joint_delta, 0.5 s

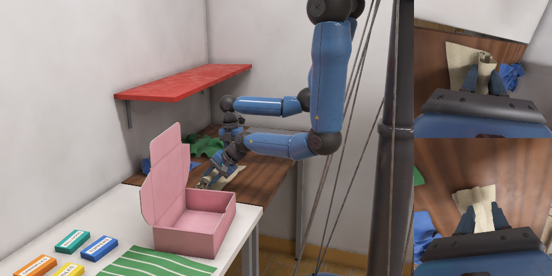R joints -14 14 80 1 -98 -75, 491 -106 58, -8 0 -100, -100 0 8, 39. L joints -22 -7 89 -24 -46 -55, 513 107 35, 68 4 -74, 74 1 68, 28. Torso joints 776. Base. Camera -91 1332 642, 42 -86 -31, -90 -42 -5

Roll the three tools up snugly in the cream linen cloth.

R490449568489523508490 L543596460644289359492 B500500500
